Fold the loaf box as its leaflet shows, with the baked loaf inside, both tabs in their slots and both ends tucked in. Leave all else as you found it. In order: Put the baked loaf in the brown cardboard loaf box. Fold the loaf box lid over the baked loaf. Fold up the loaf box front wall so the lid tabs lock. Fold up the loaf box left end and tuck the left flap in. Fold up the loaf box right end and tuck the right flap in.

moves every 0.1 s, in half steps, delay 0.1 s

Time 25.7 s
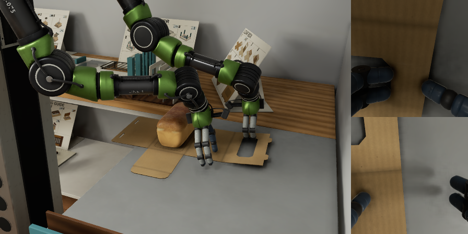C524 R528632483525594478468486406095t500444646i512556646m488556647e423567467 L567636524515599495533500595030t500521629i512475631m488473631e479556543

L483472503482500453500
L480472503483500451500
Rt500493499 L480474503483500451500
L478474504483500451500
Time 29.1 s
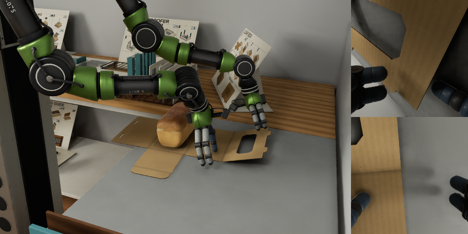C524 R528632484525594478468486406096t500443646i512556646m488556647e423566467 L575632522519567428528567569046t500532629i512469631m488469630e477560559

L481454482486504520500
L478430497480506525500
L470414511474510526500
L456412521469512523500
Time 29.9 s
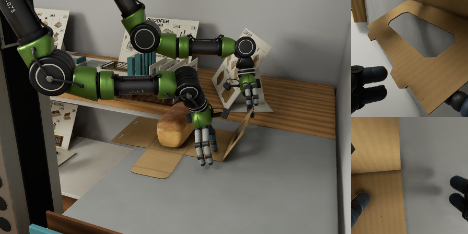C524 R528632484525594478468486406096t500443646i512556646m488556647e423567467 L564612521502550414517585550047t500533630i512469631m488469630e474561563

hold
L496498499499502502500
hold
Lt500498500
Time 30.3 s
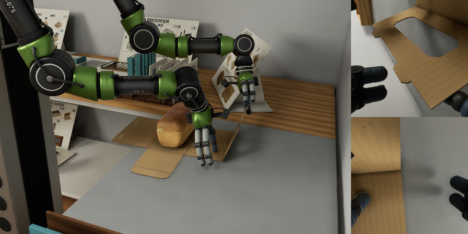C524 R528632484525594478468486406096t500443645i512556646m488556647e423566467 L562610522499548412516587547047t500533630i512469631m488469630e473562564

hold
R493506495
R481482479496500502500
R460460460497500500500t500497500 L498498499
R431458444501500498500
R403474439507500497500t500502501
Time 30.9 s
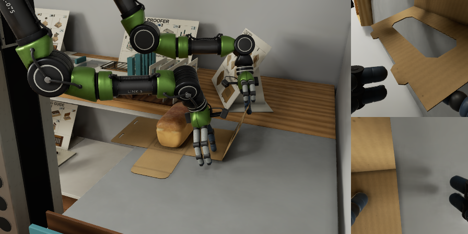C524 R526630481525594477468485406099t500440645i512556646m488556647e421568466 L562610522499548412516587547046t500531630i512469631m488469630e473562564

R382496446510500497500t500503501
R373512462511500498500
R370522490512500496500 Lt500501500
R379530512512498496500t500501500
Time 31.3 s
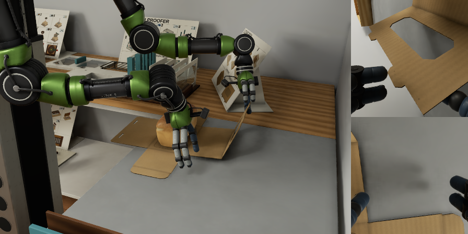C524 R510628473527595481468490406097t500442646i512556646m488556647e403572463 L562610522499548412516587547045t500531630i512469631m488469630e473562564

R411536518
R449538513 L496494502
R478528507 L487466505499498502500
R492518501 L473436510497498500500
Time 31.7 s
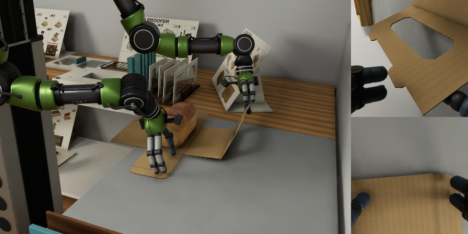C524 R495633475528595486469496405096t500443646i512556646m488556647e387573462 L562610522499548412516587547046t500532630i512469631m488469630e473562564

R493514500 L455418515497498500500
R493514500t500499500m500499500 L439414521496498499500
L424420525496496499500
Rt500498500 L416426526496496499500
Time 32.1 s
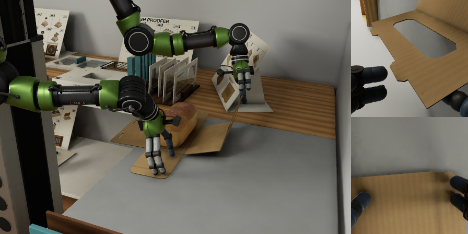C524 R495633475529595487469497405095t500444646i512556646m488557646e387573462 L557599524500547412515587547047t500532630i512469631m488469630e467565565

L407436528498496499500
L400446530500496497500
L395458531502496497500
Rm500498501 L392470532503496495500t500500499
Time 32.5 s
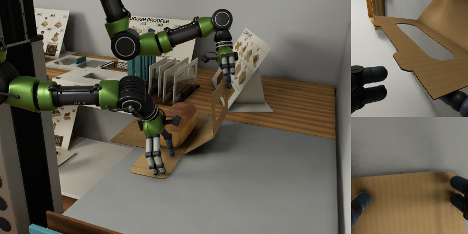C524 R495633475529595487469497405095t500444645i512556646m488557646e387573462 L543589529504546411515587546047t500532630i512469631m488469630e455569566

Rt500497500 L390482531507498497500
L390494531510500497500
L390506531511502498500
L393518530514504498500
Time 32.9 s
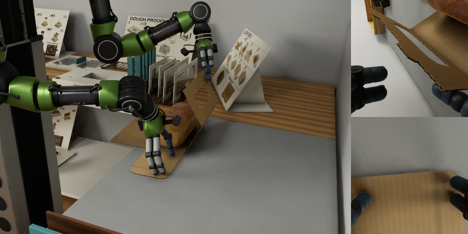C524 R494633475529595487469497405095t500444646i512556646m488556646e387573462 L526585534507549413516585550047t500532629i512469631m488469630e439572566

L394530528518506498500
Rm500498501 L401542526523508499500t500500501
Rt500497500 L415556521528514502500
L432568513535518505500
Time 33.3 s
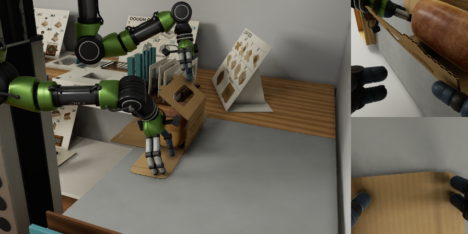C524 R494633475529595487469497405095t500443646i512556646m488556647e387573462 L510589539505557418519580557046t500532629i512469631m488469630e423573564

L462572502537522509500
L487570494538522512500
L504560491528518510500
L510550492t500502501
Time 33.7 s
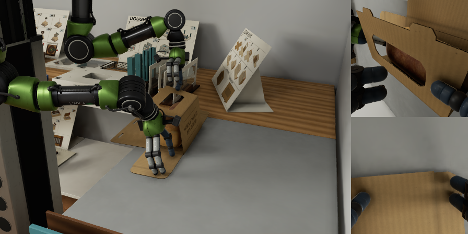C524 R494633475529595487469496405096t500443646i512556646m488556647e387573462 L501600540495572430523569569046t500531629i512469631m488469630e418572565

L508532496
hold
hold
L500502500
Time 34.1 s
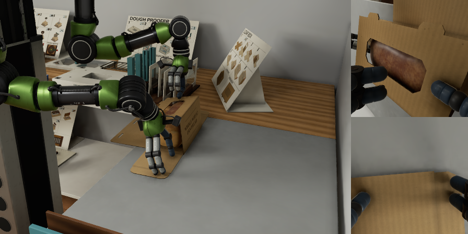C524 R494633475529595487469496405096t500443646i512556646m488556647e387573462 L503607540490576436524564573046t500532630i512469631m488469630e420572565

Rt500497499
Rm500499500
R492508501499498502500t500502500i500495500m500496500 Lt500502500
R476478503493488500500t500512500i500488500m500488500 L500502500
R455448508485476497500t500513499i500487499 L498504499
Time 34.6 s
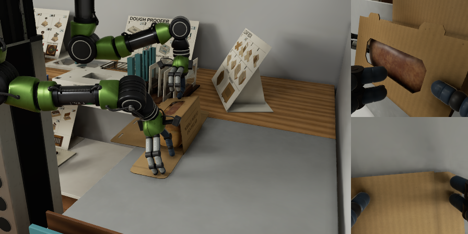C524 R494633475529595487469496405096t500443645i512555646m488556647e387573462 L503607540490576436524564573046t500532630i512469631m488469630e420573565

R442434520477462494500t500513497i500488494m500488496 L497504500
R432442538472454490500t500513488i500487487m500488488 L496504499
R427462551470448491500t500513485i500488485m500488484
R426476560470446491500t500509496i500497500m500497500
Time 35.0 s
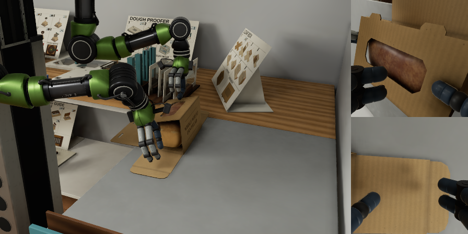C524 R487626478534592483485487402064t500458642i512539641m488540643e379572461 L503608540490576436524564573047t500532629i512469631m488469630e420573566

R426486563470446491500t500515495i500491498m500490498
R427492566468446490500t500521490i500485494m500484495 L500502500
R428496567468446490500t500522486i500481489m500480489
R428498567468444490500t500492498i500504496m500504495
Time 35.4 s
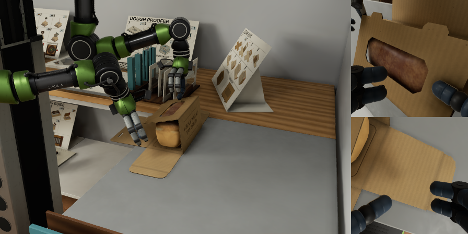C524 R475623488545587478513470405034t500476632i512527634m488527636e371571456 L503608540490576436524564573047t500533629i512469631m488469630e420572566

R428500567469444493500 Lt500501501
R428500567469444493500m500512501
R430500568470446491500
R434504569470446491500
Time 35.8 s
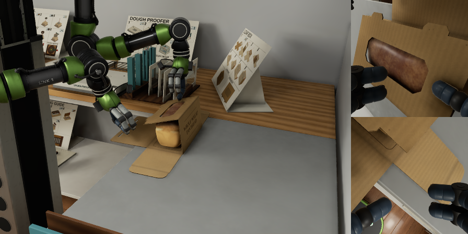C524 R465622499555580479538453420041t500471629i512529630m488529631e369570448 L503608540490576436524564573047t500533630i512469631m488469630e420572566

R439508569470446491500
R445512571468444490500
R453518574468444490500 Lt500501500
R463528577467444491500 Lt500500501
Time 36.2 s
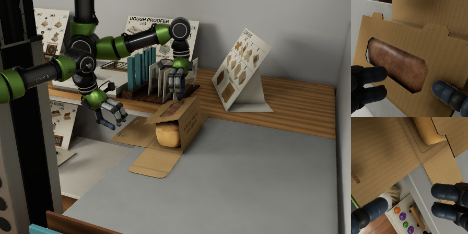C524 R455623510566574483555438444045t500468630i512531630m488531631e373570443 L503608540490576436524564573047t500533630i512469631m488469630e420572566

R481542582469446493500 Lt500500501
R498554587469446493500 Lt500500501
R513564590470446491500 Lt500501500
R519566587471448492500
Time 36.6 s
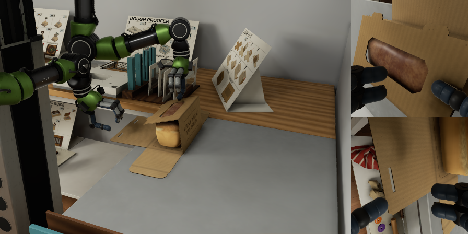C524 R452629523573568492564428474045t500468630i512531630m488531631e381571447 L503608540490576436524564573046t500532630i512469631m488469630e420572566

R514548564479462495500 Lt500501499
R506528536
R501510516496490499500
R499504504
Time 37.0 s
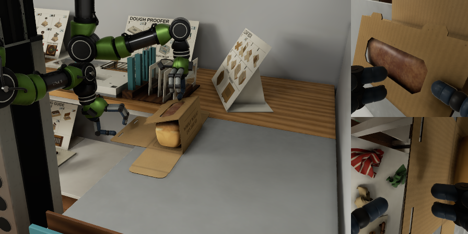C524 R454637534576564500564424499045t500468630i512531630m488531631e387573457 L503608540490576436524564573046t500532629i512469631m488469630e420572565

hold
R498500499
hold
Lt500501501
L498500499
L500500497
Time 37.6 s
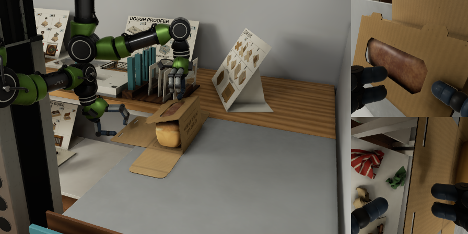C524 R455638535576565501565424500045t500468630i512531630m488531631e387573457 L503608540490576436524564573046t500532629i512469631m488469630e420572565

hold
hold
hold
R517498497500502500500
R533498494 L499500502500502500500
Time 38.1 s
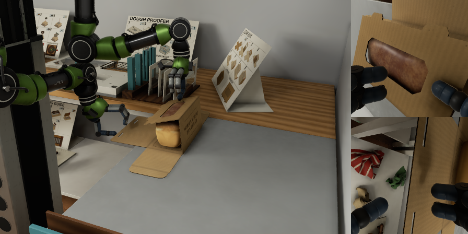C524 R455638535576565501565424500045t500468630i512531630m488531631e387573457 L503608539490576436524564573047t500532629i512469631m488469630e420572566

R546496491
R547492489500502500500 L499498502500504500500
R533474491 L499498502
R518454495
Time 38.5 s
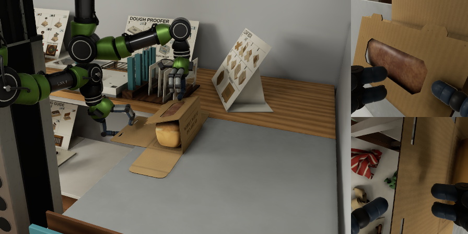C524 R461637533576565500565424500045t500468630i512531630m488531631e388573459 L503608540489576436525564572046t500532630i512469631m488469630e420573565

R510432497
R511418495
R521410491
R534408487
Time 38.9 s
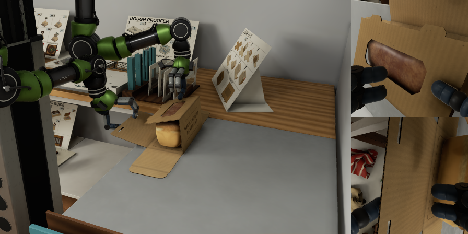C524 R463628533576565500565424500046t500468630i512531630m488531631e387573459 L503608540489576436526564572046t500532630i512469631m488469630e421573565

R546410483
R555416480
R562426478t500501499
R559440478
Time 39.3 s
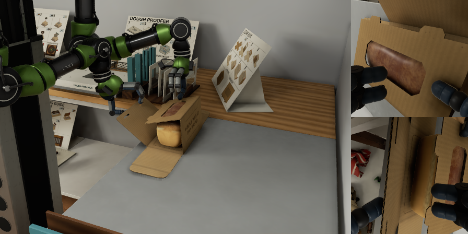C524 R470614530576565500565424500046t500467630i512531630m488531631e388573461 L503608540489576436526564572046t500532630i512469631m488469630e421573565

R530468489 L504492498
R494498501 L511486495
R469522510 L519480491
R459532513 L521480491
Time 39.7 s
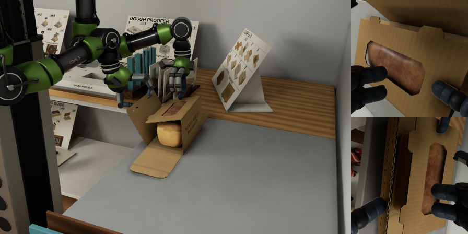C524 R476608528576565500565424499047t500467629i512531630m488531631e390573463 L504607540489576436526564572046t500532630i512469631m488469630e421573565

R467526509 L524480490
Rt500502500 L524484490
L521488491
L517490493
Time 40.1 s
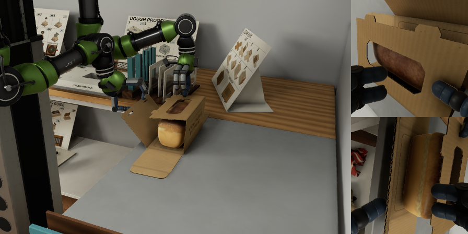C524 R471612530576565500565424500046t500468629i512531630m488531631e389573461 L508604538489576436525564572047t500532630i512469631m488469630e426573565

Rt500501500 L511494495
hold
hold
hold
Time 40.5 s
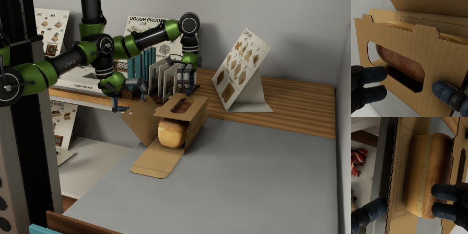C524 R471612530576565500565424499045t500469629i512531630m488531631e389573461 L510603537489576436525564572047t500532630i512469631m488469630e429573565

hold
R523482492t500499500
R546466483
R568456477
R576460472
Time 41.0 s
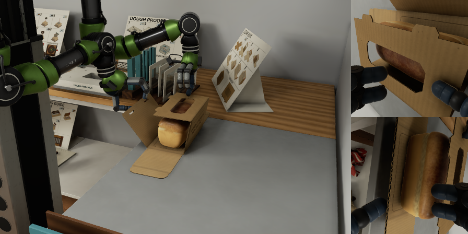C524 R474610529576565500565424499046t500468629i512531630m488531631e389573462 L510603537489576436526564572047t500532630i512469631m488469630e429573565

R573470473
R566478476498500499500t500501500
R553486481
R538492485
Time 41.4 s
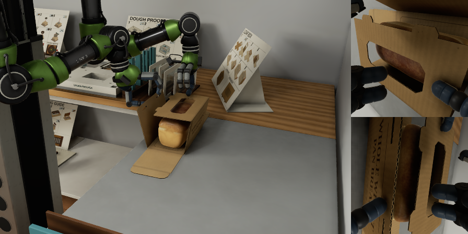C524 R485605525576565500565424500046t500467629i512531630m488531631e393573466 L510603537489576436525564572047t500532630i512469631m488469630e429573565

R521496491
hold
hold
hold
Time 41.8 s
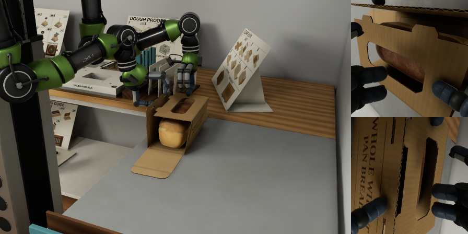C524 R490604523576565500565424500046t500468629i512531630m488531631e396573468 L510603537489576436525564572047t500532630i512469631m488469630e429573565

hold
R501498498
R504498498
R504498498
L496498499
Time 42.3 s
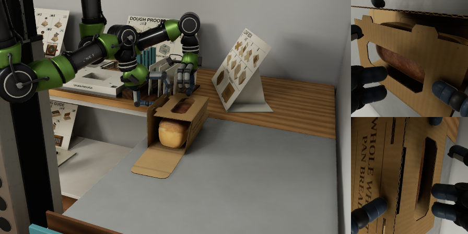C524 R491604523576565500565424500046t500468629i512531630m488531631e396573468 L510603537489576436525564572047t500532630i512469631m488469630e429573565

L486496502500498500500
L478496507500496500500t500500499
L478496507
Rt500501500 L482500505
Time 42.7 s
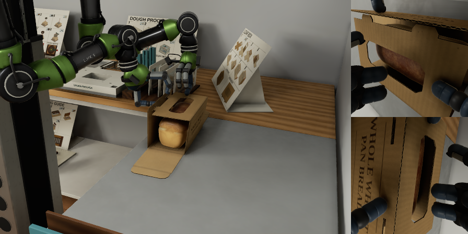C524 R491604523576565500565424500046t500468629i512531630m488531631e396573468 L509603538489576436525564573046t500532629i512469631m488469630e428573565

L486502502
L489504502t500501501
L492504501
L492504501
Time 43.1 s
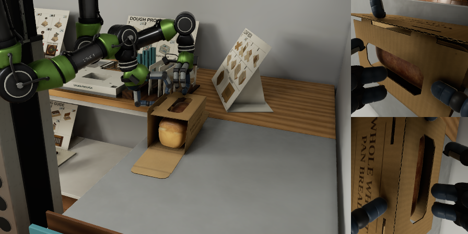C524 R491604523576565500565424500046t500468629i512531630m488531631e396573468 L507603539490576436524564573046t500532629i512469631m488469630e425573565

L492502501t500501501
L490502500
Rt500501500 L486502502t500502501
L480500503
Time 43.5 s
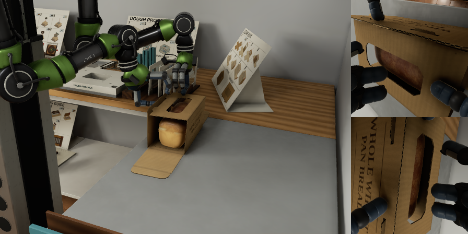C524 R491604523576565500565424500046t500468629i512531630m488531631e396572468 L506603539490576436524564573045t500531629i512469631m488469630e424573565

L477498506
L474498506
L479500505
L486500502t500503501
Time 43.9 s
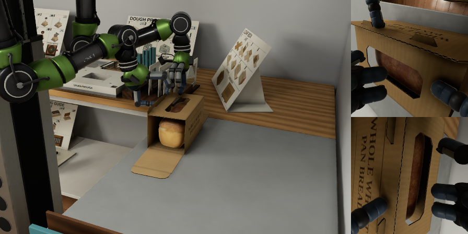C524 R491604523576565500565424500046t500468630i512531630m488531631e396573468 L503603540490576436524564573046t500532629i512469631m488469630e422573565

hold
hold
hold
R471482489500496500500 L501492498
R446466476498492499500 L508484499
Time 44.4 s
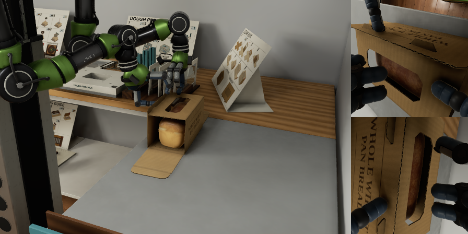C524 R491604523576565500565424500046t500468630i512531630m488531631e396573468 L502603540490576436524564573046t500532629i512469631m488469630e420572565

R444456448494482498500 L522482511500498497500
R462454419490474500500t500499500 L533486523499496494500t500499500
R484458398487466501500 L539492535497494493500
R501462388486462500500 L542500537499492492500t500498499
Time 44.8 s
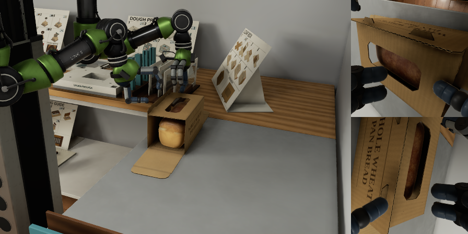C524 R484597514576564506564424509045t500468630i512531630m488531631e389573462 L506601542491576436524564573048t500534630i512469631m488469630e423573565

R507466385484460498500 L532518527497494493500
R513468384483458500500 L518534513
R513470384483456500500 L503532495500498497500
R514474383481454499500 L494520481
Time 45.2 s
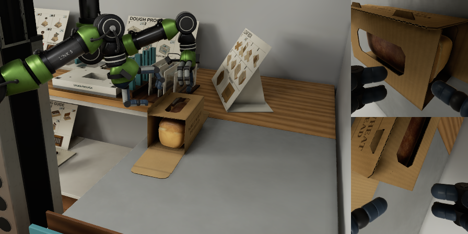C524 R486592497573566518560425529046t500468630i512531630m488531631e382573459 L511604546495575434524565572046t500532629i512469631m488469630e426573565

R515482386480450498500 L486508461
R516492391478448499500 L480502442
R516506401478446499500 L475500428
R515516413478446499500 L472498422
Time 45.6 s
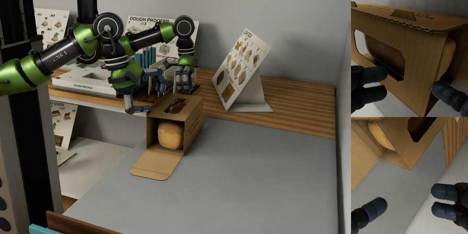C524 R488590479567568531548429552046t500468630i512531630m488531631e380572461 L509606540496576435524564573047t500533629i512469631m488469630e423573565

R515524420477444501500 L472498422
R513526429478448499500 L470498420
R508520450483462500500 L470498420
R504512471 L470498420
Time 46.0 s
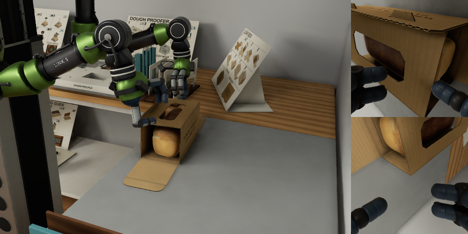C524 R491593467556572541530436571046t500468630i512531630m488531631e384573463 L505606527496576435524564573047t500533629i512469631m488469630e421573567

L472498422
L472500422
L472500422
L472498422t500499501
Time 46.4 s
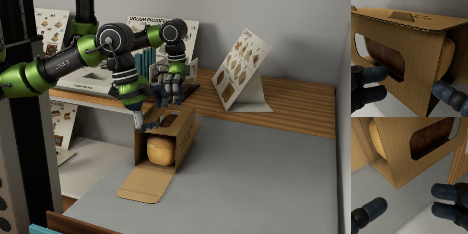C524 R491594465553573542525439575046t500468630i512531630m488531631e385573463 L501606516496576435524564573047t500533629i512469631m488469630e420572569

L475498428
L479498446
L497502498
L515506555
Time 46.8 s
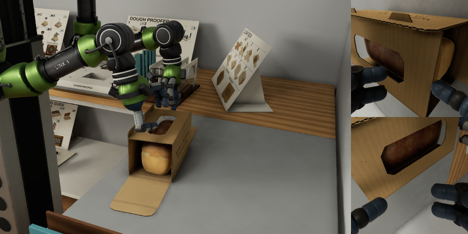C524 R491594465553573542525439575046t500468630i512531630m488531631e385573463 L497606504496576435524564573046t500532630i512469631m488469630e422573569

L528510596
L534516615500500500500t500500499
L536530616507502500500t500501499
L534546612513504502500
